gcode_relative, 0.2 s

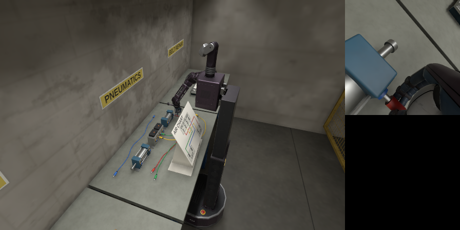R 407 -303 57, -9 29 -95, 8 -95 -30, 10, tips 13 24 105, 20 47 105, 7 47 106, -9 36 47, -19 35 43. Base. Camera -197 1148 1132, 34 -75 -56, -91 -41 0

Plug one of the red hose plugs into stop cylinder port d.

G91 G1 X5.2 Y1.4 Z0.6 A0.0 B0.0 C0.0 S0.0
M100 (thumb) 3.4 16.7 -15.6
M100 (index) -2.2 -9.5 -7.0
M100 (middle) -1.1 -8.5 -7.9
